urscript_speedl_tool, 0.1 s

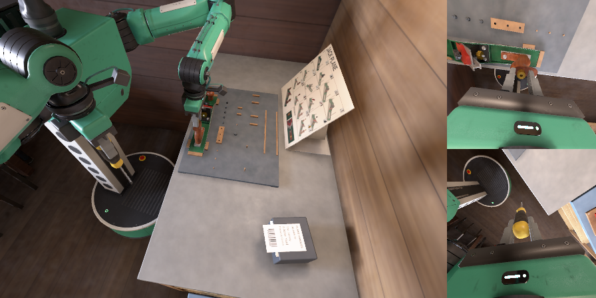R -245 381 274, 0 100 2, 79 1 -61, 28. L -75 574 551, -1 100 -1, -18 -1 -98, 27. Base. Camera 716, 3 81 59, 100 -4 0

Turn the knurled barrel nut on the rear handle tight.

speedl(in_tool([0.182, -0.027, -0.002, 0.01, 0.00, -0.25]), a=5) # right
rq_move(255) # right
speedl(in_tool([-0.001, -0.001, -0.050, 0.00, 0.00, 0.00]), a=5) # left
rq_move(193) # left
set_base([0.000, 0.000, 0.00])
